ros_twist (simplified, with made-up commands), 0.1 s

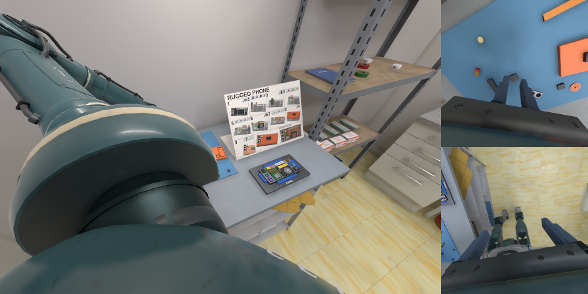R 328 -130 370, 0 0 -100, 0 -100 0, 110. L 112 617 72, 0 0 -100, 70 -72 0, 24. Base. Head 58 43. Camera 73 70 563, 39 62 -68, 85 -53 0

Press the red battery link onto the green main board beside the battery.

right_twist: {linear: {x: 0.000, y: 0.000, z: 0.000}, angular: {x: 0.00, y: 0.00, z: 0.00}}
right_gripper: {position: 0.110}
left_twist: {linear: {x: -0.195, y: 0.133, z: -0.030}, angular: {x: -0.02, y: -0.01, z: -0.23}}
left_gripper: {position: 0.024}
cmd_vel: {linear: {x: 0.000, y: 0.000}, angular: {z: 0.00}}
head: {pan: 0.00, tilt: 0.00}
